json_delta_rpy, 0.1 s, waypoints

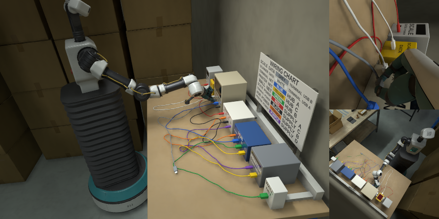R 702 -333 887, 69 -19 -70, 29 96 3, 4, tips 17 33 124, 16 58 126, 6 45 62, -10 43 56, -22 42 51. Base. Camera 13 -1457 1658, 25 81 -53, 93 -36 -10

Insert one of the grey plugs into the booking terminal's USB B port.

{"arm": {"position": {"x": 9.7, "y": -4.9, "z": 1.9}, "rotation": {"roll": -0.4, "pitch": -0.4, "yaw": 1.4}, "grip": 0.00, "thumb": {"thumb_x": 1.9, "thumb_y": 34.8, "thumb_z": -16.3}, "index": {"index_x": 8.0, "index_y": -36.0, "index_z": -20.0}, "middle": {"middle_x": -0.1, "middle_y": -0.5, "middle_z": 0.2}, "ring": {"ring_x": -0.2, "ring_y": -1.4, "ring_z": 0.6}, "little": {"little_x": 0.7, "little_y": -0.8, "little_z": 0.4}}, "base": {"forward": 0.0, "left": -0.3, "turn_left": 0.0}}
